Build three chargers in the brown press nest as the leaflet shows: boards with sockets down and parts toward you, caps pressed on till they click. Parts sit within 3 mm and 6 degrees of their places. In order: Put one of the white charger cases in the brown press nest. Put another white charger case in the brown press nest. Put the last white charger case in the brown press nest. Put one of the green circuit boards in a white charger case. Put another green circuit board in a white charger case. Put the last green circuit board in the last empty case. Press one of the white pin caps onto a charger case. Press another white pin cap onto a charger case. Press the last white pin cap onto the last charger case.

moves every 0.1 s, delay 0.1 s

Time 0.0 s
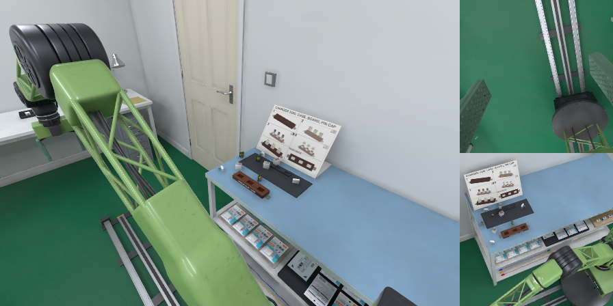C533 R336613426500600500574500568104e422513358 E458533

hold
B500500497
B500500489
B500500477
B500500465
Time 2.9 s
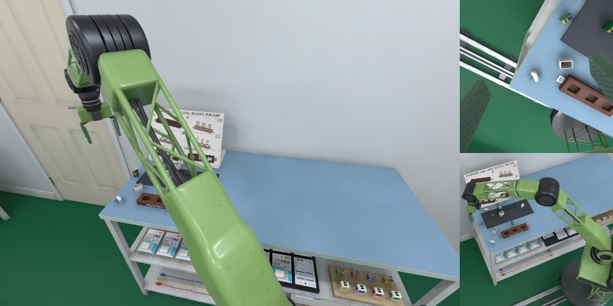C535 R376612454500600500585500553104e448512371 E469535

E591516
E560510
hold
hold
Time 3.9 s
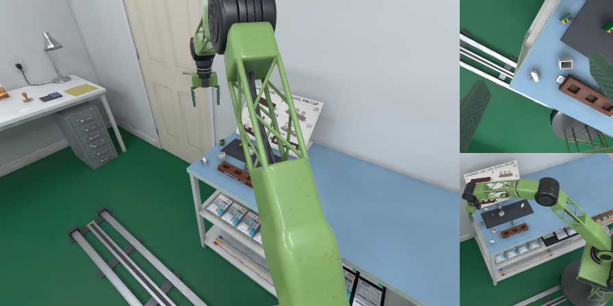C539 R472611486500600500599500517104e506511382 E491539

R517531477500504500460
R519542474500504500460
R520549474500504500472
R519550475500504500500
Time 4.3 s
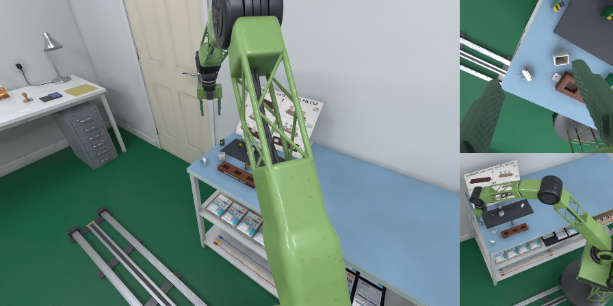C539 R478624477500600500599500511063e509507379 E491539

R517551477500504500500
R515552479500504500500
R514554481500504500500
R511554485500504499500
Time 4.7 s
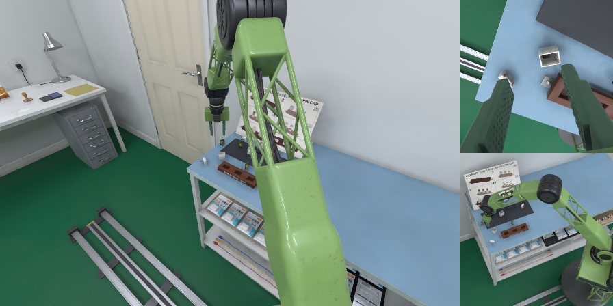C539 R486647467500600500600500505049e511509381 E491539

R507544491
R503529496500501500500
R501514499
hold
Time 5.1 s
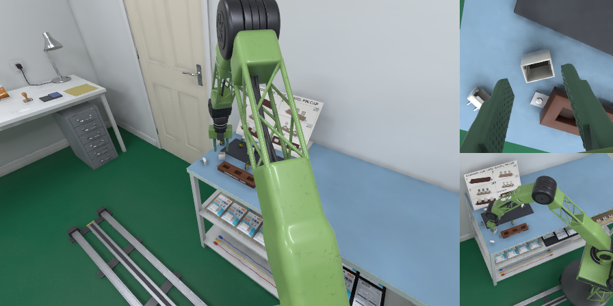C539 R489666462500600500600500501049e510516388 E491539

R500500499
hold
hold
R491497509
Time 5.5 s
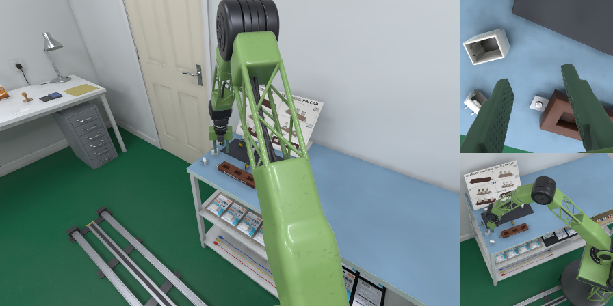C539 R490667462500600500600500501049e510517389 E491539

R482495517500501500500
R480499518
R484503515
R490503510
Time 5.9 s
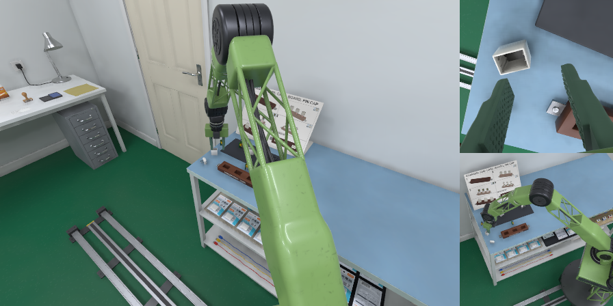C539 R484666467500600500600500500049e507520391 E491539

hold
hold
hold
R498500502
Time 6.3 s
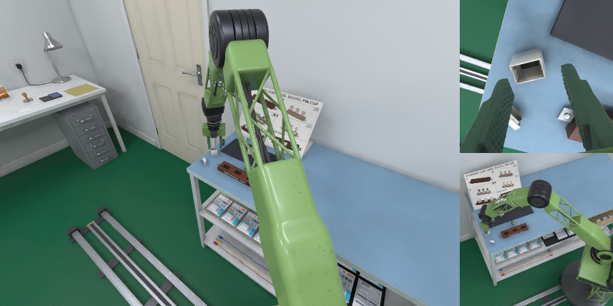C539 R481667470500600500600500500049e505522392 E491539

R496499505
hold
hold
hold
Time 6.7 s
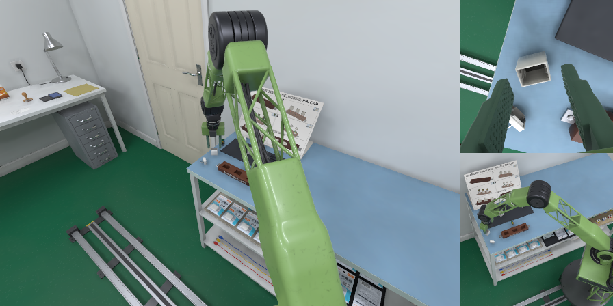C539 R480667471500600500600500500049e505522392 E491539

R498506500
R497511501
R497514501
R499513500500501501500
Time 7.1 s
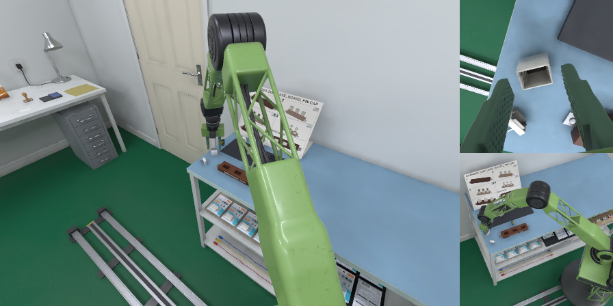C539 R479669471500600500600500500049e504524393 E491539

R500511500
R500508500500500500500
hold
R500501500
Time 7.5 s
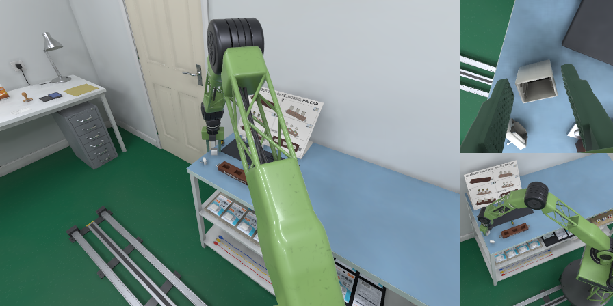C539 R479674471500600500600500499049e503527395 E491539

R501500500500500500476
hold
R500500500
hold
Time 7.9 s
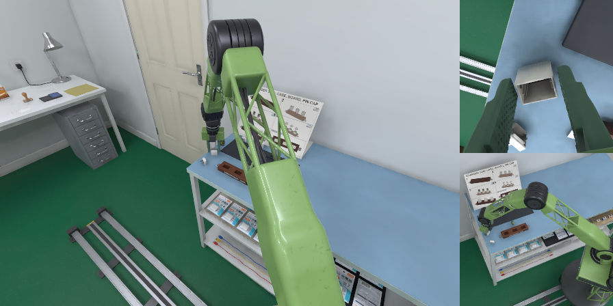C539 R479674471500600500600500500036e503527396 E491539

hold
hold
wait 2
R500493500
R501485498500501500500
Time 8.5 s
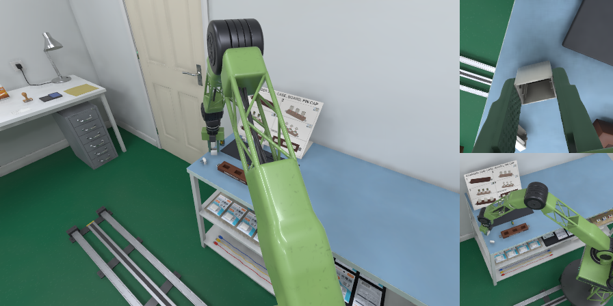C539 R479673471500600500600500500032e504526395 E491539

R505481490500507500500
R511483480500514500500
R518485467500520500500
R524489455499523500500
